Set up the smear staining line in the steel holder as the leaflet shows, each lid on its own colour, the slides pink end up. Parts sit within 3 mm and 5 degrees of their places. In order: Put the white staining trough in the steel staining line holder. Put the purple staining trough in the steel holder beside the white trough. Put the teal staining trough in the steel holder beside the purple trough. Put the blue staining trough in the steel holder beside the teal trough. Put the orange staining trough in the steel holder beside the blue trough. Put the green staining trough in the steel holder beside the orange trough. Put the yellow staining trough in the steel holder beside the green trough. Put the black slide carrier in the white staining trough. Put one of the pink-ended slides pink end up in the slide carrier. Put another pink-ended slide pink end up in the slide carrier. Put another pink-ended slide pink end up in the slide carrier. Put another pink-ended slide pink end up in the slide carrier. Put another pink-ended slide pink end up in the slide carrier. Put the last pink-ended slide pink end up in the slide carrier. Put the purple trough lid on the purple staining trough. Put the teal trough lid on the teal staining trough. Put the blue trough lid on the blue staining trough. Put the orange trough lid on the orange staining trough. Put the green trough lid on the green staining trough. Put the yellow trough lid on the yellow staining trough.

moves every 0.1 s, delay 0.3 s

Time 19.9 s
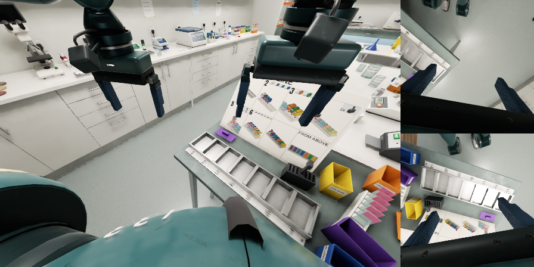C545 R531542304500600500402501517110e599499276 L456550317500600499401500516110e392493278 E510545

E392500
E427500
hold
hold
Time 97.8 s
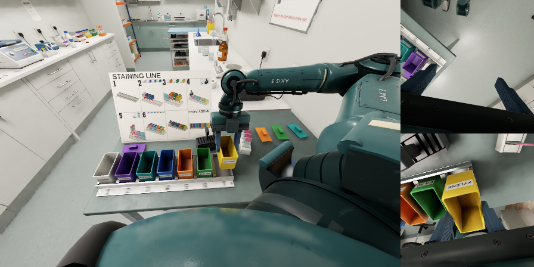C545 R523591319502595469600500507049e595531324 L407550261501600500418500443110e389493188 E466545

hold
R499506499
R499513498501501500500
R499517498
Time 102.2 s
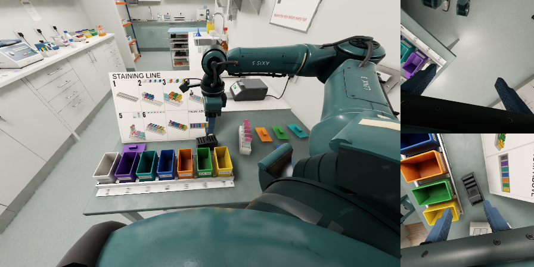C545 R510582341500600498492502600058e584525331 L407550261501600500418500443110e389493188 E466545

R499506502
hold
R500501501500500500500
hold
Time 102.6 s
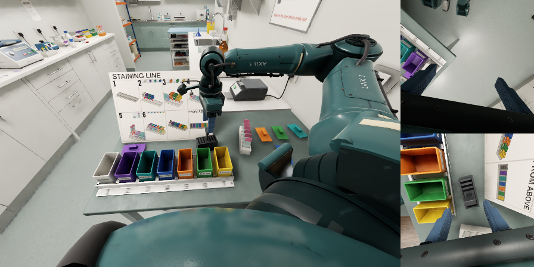C545 R509584343500600500478500597058e582525332 L407550261501600500418500443110e389493188 E466545

R500500500
R500503501500500500484
R500510503
R500516504
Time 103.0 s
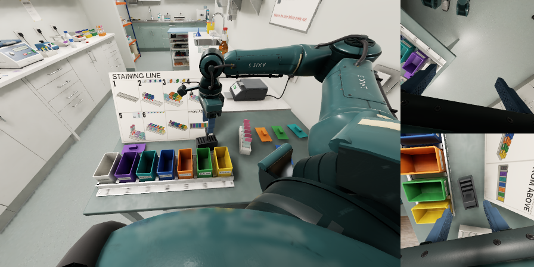C545 R509584344500600500477500597058e582525332 L407550261501600500418500443110e389493188 E466545

R500519503
R500518501500499500500
R500515500
R500510500
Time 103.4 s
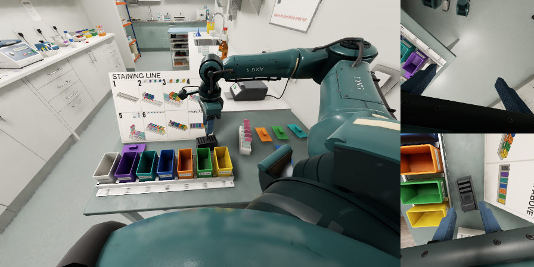C545 R509589345500600500477500597042e582526332 L407550261501600500418500443110e389493188 E466545

hold
hold
hold
R500500500500500500475
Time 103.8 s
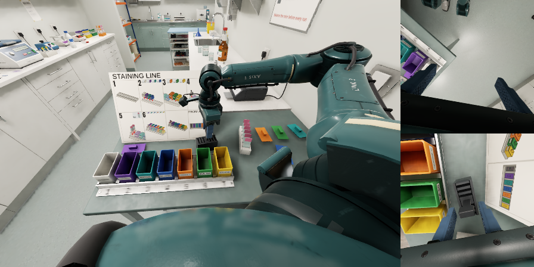C545 R509594345500600500477500597042e581528333 L407550261501600500418500443110e389493188 E466545

hold
hold
hold
hold
hold
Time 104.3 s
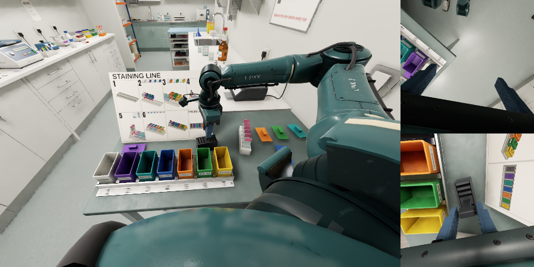C545 R509594345500600500477500597029e581528333 L407550261501600500418500443110e389493188 E466545

R500492500500500500492
R500478500
R498462499
R495452498500498500500e496482498
R485454494500493500500
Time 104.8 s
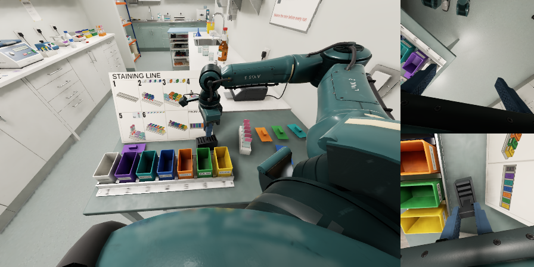C545 R509593345500600500477500597025e581528333 L407550261501600500418500443110e389493188 E466545

R471467488500486500500
R461481485500482499500
R457491484500481499500
R457496484500481500500e459487509
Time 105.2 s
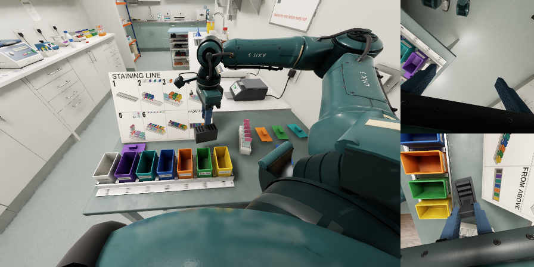C545 R506576344500600500473500596025e580521332 L407550261501600500418500443110e389493188 E466545

R458498484500481501500e460490507
R458498483500480501500e459492505
R458498483500480501500e458494503
R458498484500481501500e458496501
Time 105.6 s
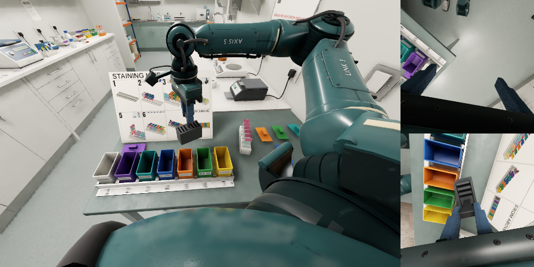C545 R489571338501600500448501586025e563515337 L407550261501600500418500443110e389493188 E466545

R457497484500481501500e457497499
R458498484500480500500e456497496
R458497484500480500500
R458498484500481501500
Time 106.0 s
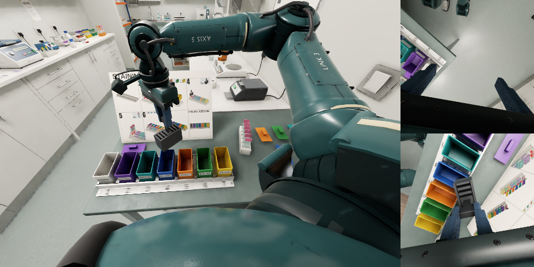C545 R472570331500600500426500568025e546513338 L407550261501600500418500443110e389493188 E466545

R458498484500481501500
R458497484500481501500
R458497483501480500500
R459498484501481500500
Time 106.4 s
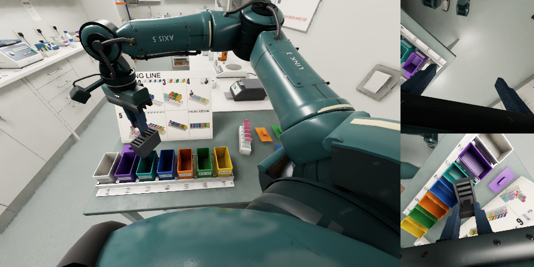C545 R454569325500600499410501544025e527512336 L407550261501600500418500443110e389493188 E466545

R460499484500481501500
R463500486500483501500
R469502488500485501500
R477507491501489500500
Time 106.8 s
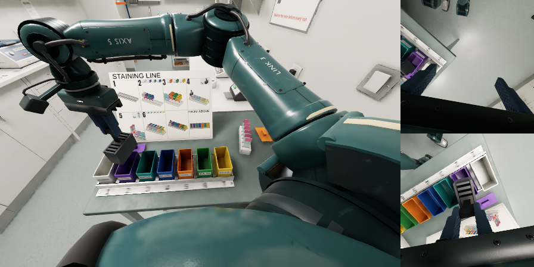C545 R436568318501600500402501518025e510514330 L407550261501600500418500443110e389493188 E466545

R485511495501493500500
R492510498500497501500
hold
R500501500
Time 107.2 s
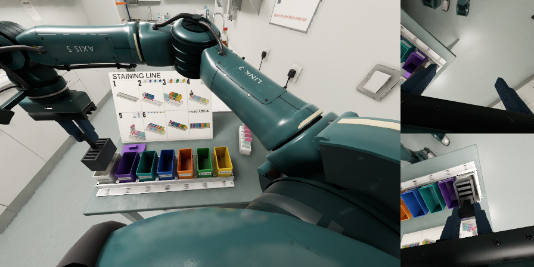C545 R423569313500600500400500496025e497517322 L407550261501600500418500443110e389493188 E466545

hold
hold
R501500502500500499500
R501502504
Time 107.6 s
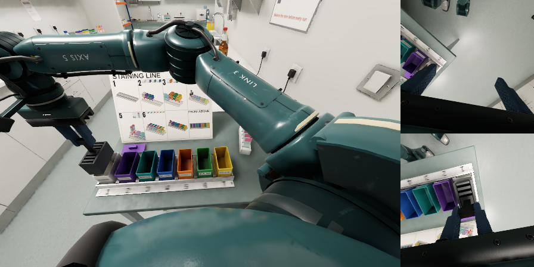C545 R421572312500600500400500493025e495519322 L407550261501600500418500443110e389493188 E466545

R500508503499499499500
R500515502
R500519501500500500500
R500520500
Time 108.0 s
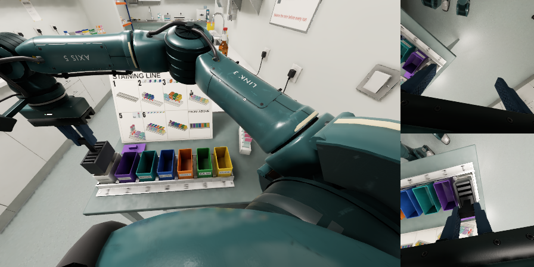C545 R421572313501600500400501493025e495519322 L407550261501600500418500443110e389493188 E466545

R500519500
R501520500
R500520500
R500520500e499508501
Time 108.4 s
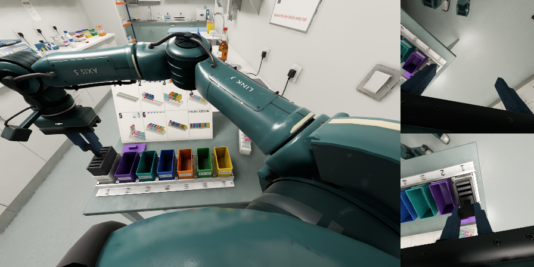C545 R421580314501600499400501493025e495522323 L407550261501600500418500443110e389493188 E466545

R500518500e499504500
R500515500e498505500
R500508499
hold
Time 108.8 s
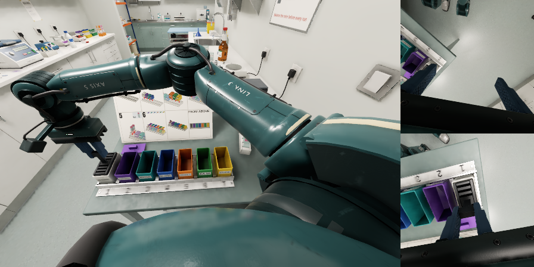C545 R421589314501600499400501493025e495526323 L407550261501600500418500443110e389493188 E466545

R500500500
hold
R500500500500500500517
hold
hold
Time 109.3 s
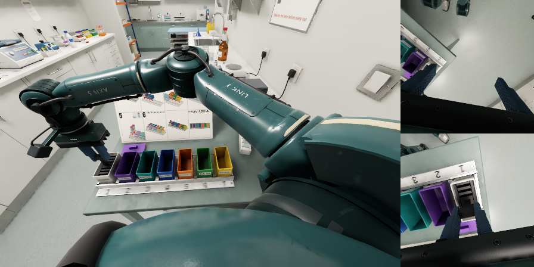C545 R421592313501600499400501493025e494528324 L407550261501600500418500443110e389493188 E466545

hold
R500498501
R500486501
R504474501
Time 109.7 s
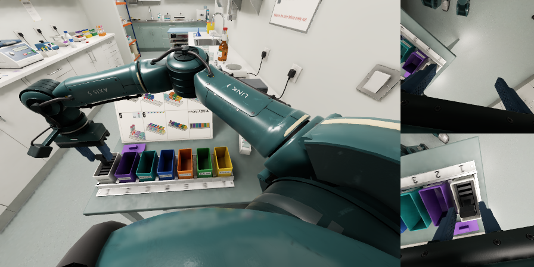C545 R421592313501600499400501493042e494528324 L407550261501600500418500443110e389493188 E466545

R520473504500501500500
R537481508500502500500
R549490512500503500500
R553498512500503500500
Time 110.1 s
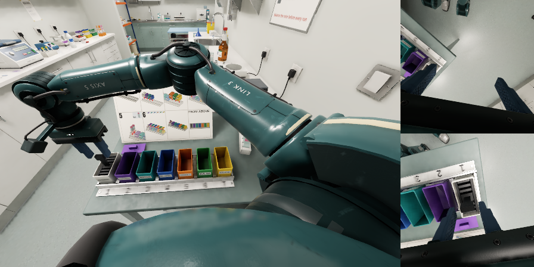C545 R422586314501600499400501493042e495525324 L407550261501600500418500443110e389493188 E466545

R554503512500503499500
R555504512500503499500
R555504512499503499500e552497514
R554503512499503499500
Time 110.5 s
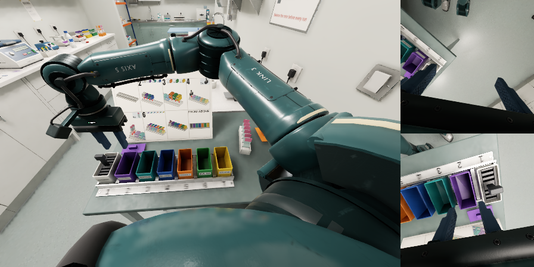C545 R440581318500600500400500496042e512520333 L407550261501600500418500443110e389493188 E466545

R554504512500503499500
R554504512500503500500
R554503513500504500500
R554503513500504499500
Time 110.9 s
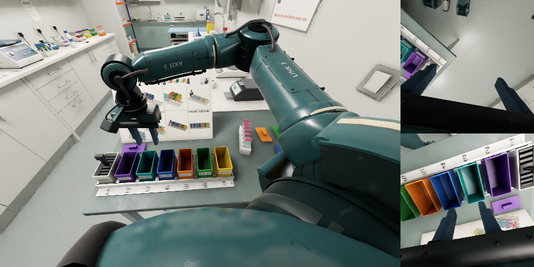C545 R462582322500600499400500500042e534519340 L407550261501600500418501443110e389493188 E466545

R553504512500503499500e555506491
R554504512500503499500
R554503512500503500500
R554503512500503499500
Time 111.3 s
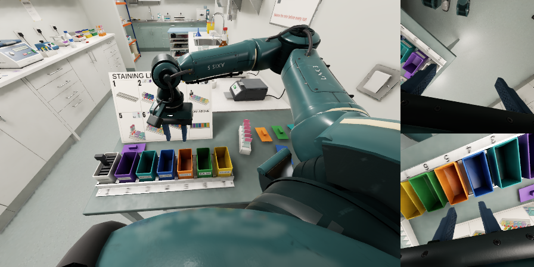C545 R484584327500600500400500505042e558522340 L407550261501600500418500443110e389493188 E466545

R553503512500503499500
R553503512500503499500
R554503513500503500500
R553503513501503500500
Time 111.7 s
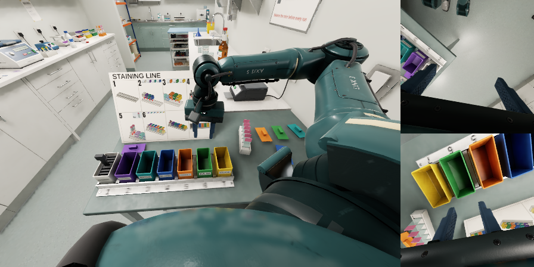C545 R507585332500600500400500509042e582527332 L407550261501600500418500443110e389493188 E466545

R551503512501503499500
R548504511500502499500
R543506510500502499500
R535507508500502499500e515516474
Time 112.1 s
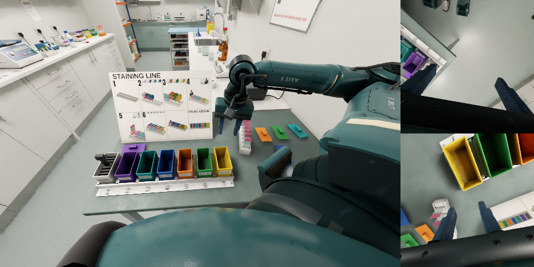C545 R529586337499600500401499514042e602536318 L407550261501600500418500443110e389493188 E466545

R523510506e510511483
R513511504500501500500
R507508502
hold
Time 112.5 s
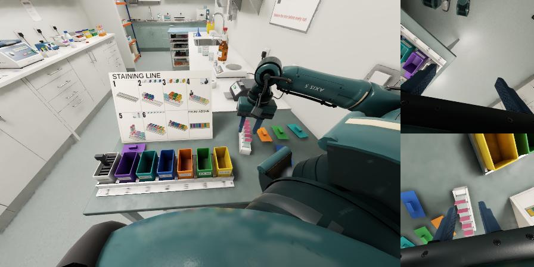C545 R547589340500600500401500517042e612543304 L407550261501600500418500443110e389493188 E466545

hold
hold
R498506499499501500496
R497512499498501499500
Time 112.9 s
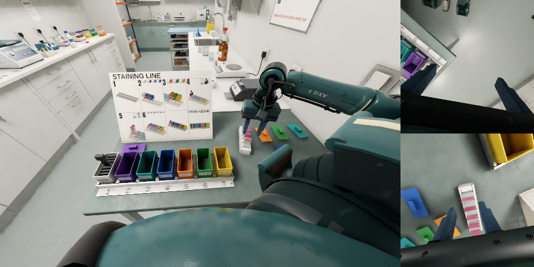C545 R551592341500600500402500518042e613545301 L407550261501600500418500443110e389493188 E466545

R498516499498501499500
R499516500
R500515499499500500500
R500511500
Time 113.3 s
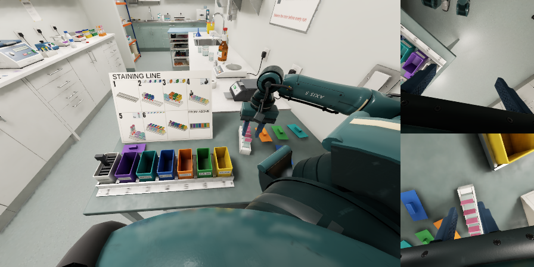C545 R550595341501600498402501519038e613544302 L407550261501600500418500443110e389493188 E466545

R500506500
hold
R500500500
hold
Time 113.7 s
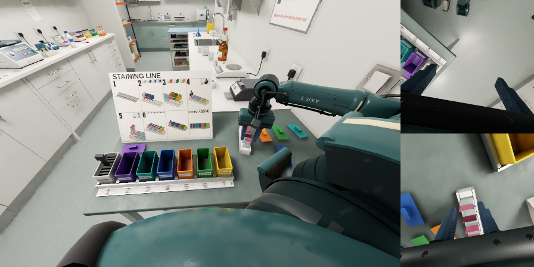C545 R550601341501600497402502519038e612544303 L407550261501600500418500443110e389493188 E466545

R500500500500500500485
hold
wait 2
R500497500
R500485500500500500497
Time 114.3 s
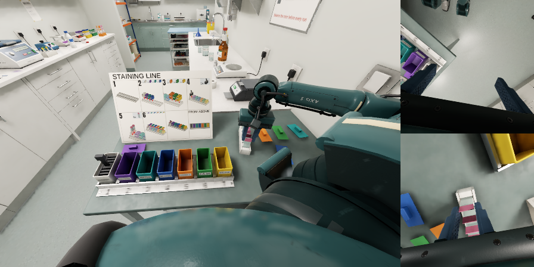C545 R550601341501600497402502519025e612544303 L407550261501600500418500443110e389493188 E466545

R499470500
R491459498
R481455496500499500500
R465465493500498500500
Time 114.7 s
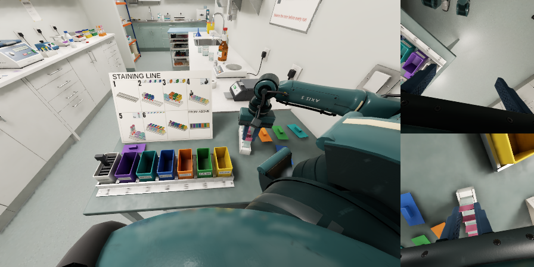C545 R550598341501600497402502519025e612544303 L407550261501600500418500443110e389493188 E466545

R453477491500497500500
R446487489500497500500
R444491489500497501500e460475538
R444492489500497501500e456473535
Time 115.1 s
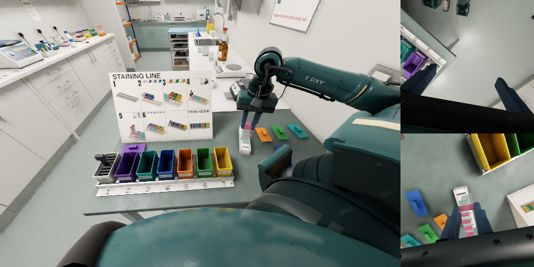C545 R542582340501600497402501517025e608540310 L407550261501600500418500443110e389493189 E466545

R444492490500497501500
R444492489500497501500
R444492489500497501500
R444492489500496501500e445480519
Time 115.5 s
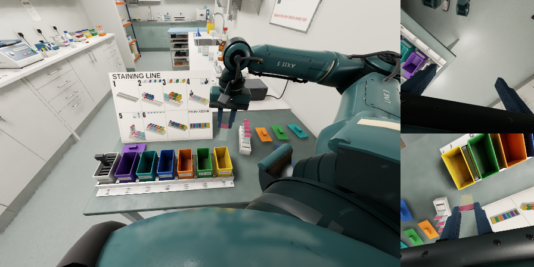C545 R520577335501600498401501513025e592529326 L407550261500600500418500443110e389493188 E466545

R443492490501496501500e443480514
R443492490501497501500
R444492489500497501500
R444492489500497501500
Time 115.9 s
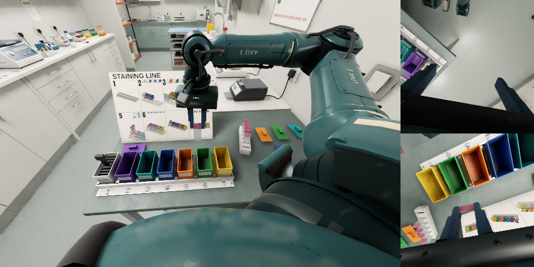C545 R496573331501600498400501508025e570521336 L407550261500600500418500443110e389493188 E466545

R443492490501497501500
R443492490501497501500e444491493
R444492490501497501500e446492489
R445491490501496501500e446495485
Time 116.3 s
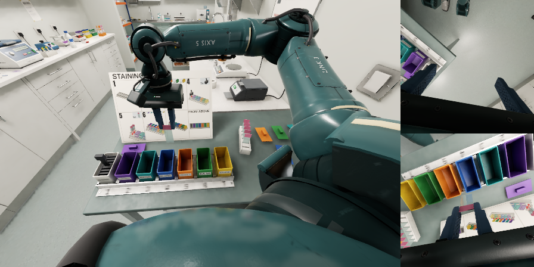C545 R473570327500600499400501504025e546515339 L407550261500600500418500443110e389493188 E466545

R445492490e447497481
R444493490500497501500
R445496491501496501500
R451509492
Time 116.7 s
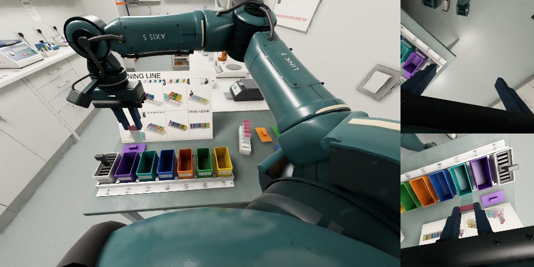C545 R449567323500600500400500499025e523512335 L407550261500600500418500443110e389493188 E466545

R461523494501498501500
R477533498
R492535501
R500530503
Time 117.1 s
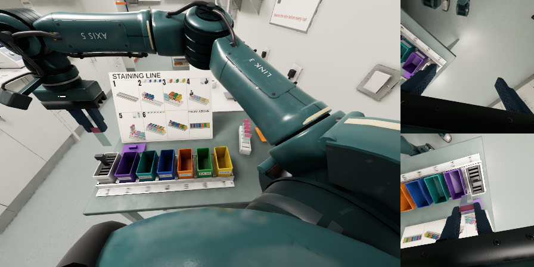C545 R427566318500600500400500495025e501514325 L407550261501600500418500443110e389493189 E466545

R501521502
R500511501
R500504500
hold
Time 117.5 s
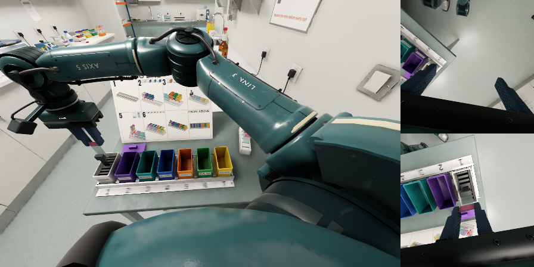C545 R421579318500600500400500494025e496521323 L407550261501600500418500443110e389493188 E466545

hold
R499505501500499499500
R499510500500499498500
R499513500
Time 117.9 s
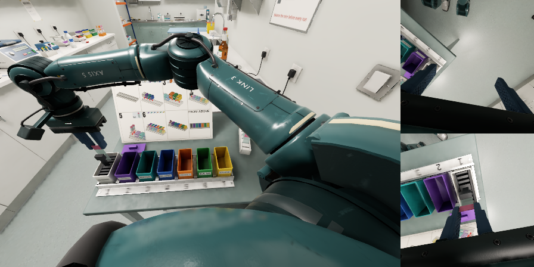C545 R421582318499600500400499494025e496523323 L407550261501600500418500443110e389493188 E466545

R500513500500500499500
R500513501
R500513500
R500513500
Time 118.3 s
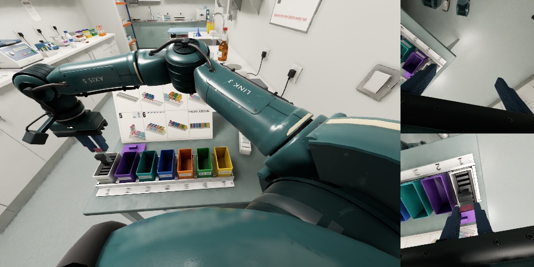C545 R421586318501600500400501493025e495524323 L407550261501600500418500443110e389493188 E466545

R500512500
R500513500
R500513500
R500512500
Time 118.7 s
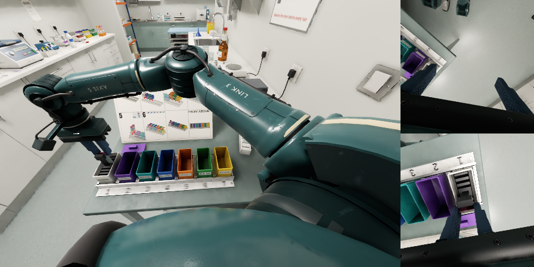C545 R421592318502600500400502493025e494527323 L407550261501600500418500443110e389493188 E466545

R500510500
R500506500
R500503500
hold
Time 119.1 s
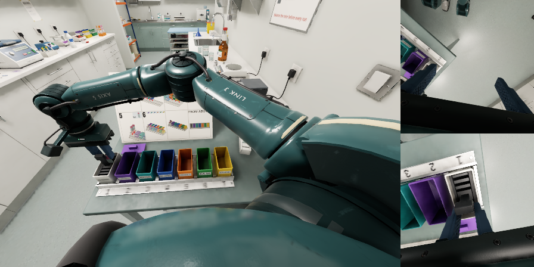C545 R421597318502600500400502493025e494530323 L407550261501600500418500443110e389493188 E466545

hold
R500500500500500500513
hold
hold
hold
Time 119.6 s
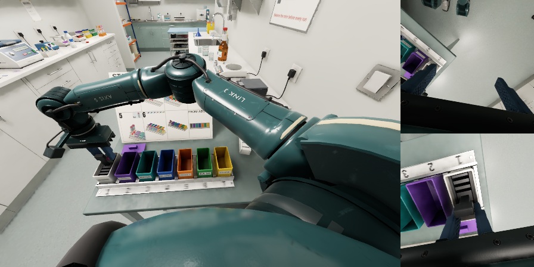C545 R421598318502600500400502493025e494531323 L407550261501600500418500443110e389493188 E466545

R500498500
R500486500
R500471500
R501457500
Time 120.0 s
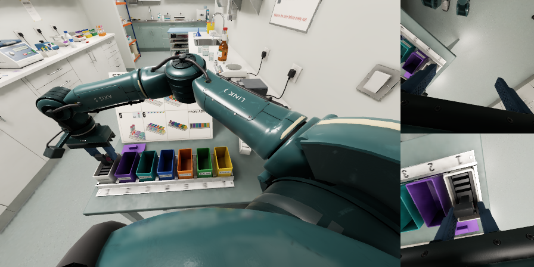C545 R421598318502600500400502493038e494531323 L407550261501600500418500443110e389493188 E466545

R505451501
R520459505500501500500
R537472509500502500500e536478520
R549488512499503500500e546484525
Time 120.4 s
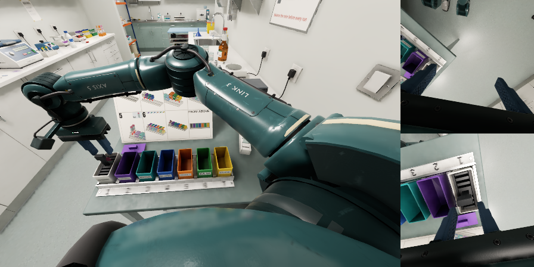C545 R421587318502600500400502493038e495526323 L407550261501600500418500443110e389493188 E466545

R553499512499503500500
R554506512499503499500
R555507513499503499500
R555507513499504499500
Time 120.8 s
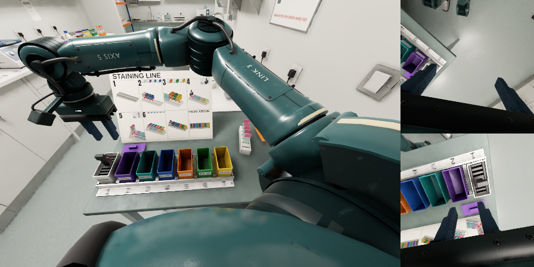C545 R434574321501600501400501495038e507517330 L407550261501600500418500443110e389493188 E466545

R554507513499504500500
R555507513499503500500e554502507
R554507512499503499500
R554507512500503499500
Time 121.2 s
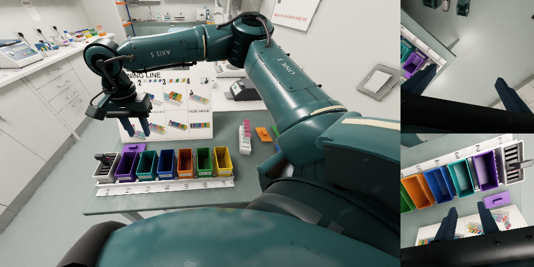C545 R456576326501600500400501500038e529516338 L407550261501600500418501443110e389493188 E466545

R555507513500503499500
R555506513499503500500
R554506513499503500500
R554507513500503499500
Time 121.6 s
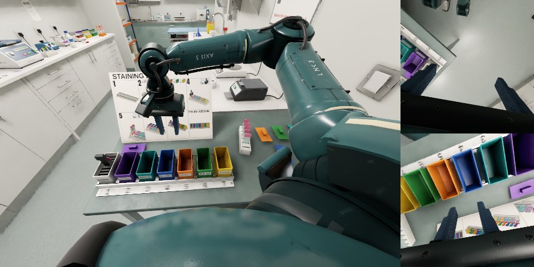C545 R479579331501600499400501504038e552519340 L407550261501600500418501443110e389493188 E466545

R554507513500503499500
R554506513499503500500
R554506512499503500500
R554506512500504499500
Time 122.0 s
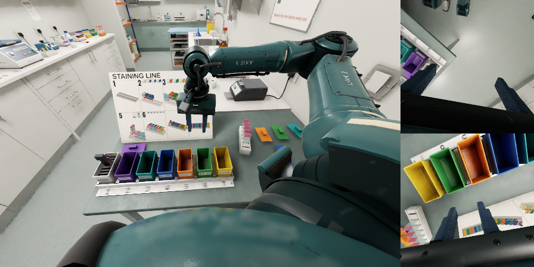C545 R501582336500600498400500509038e576525335 L407550261501600500418501443110e389493188 E466545

R554506513500504499500
R552506513500503499500
R549507512500502500500
R542508510500502500500
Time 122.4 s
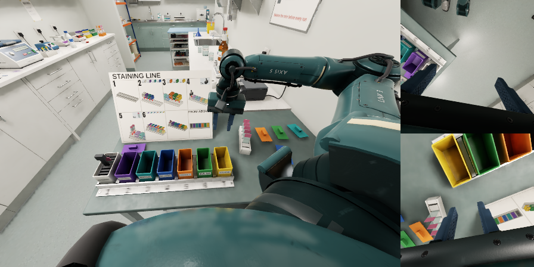C545 R524585341500600497401500513038e596533323 L407550261501600500418500443110e389493188 E466545

R535509508500502499500
R524511506500502499500e508510484
R514512504
R506507502
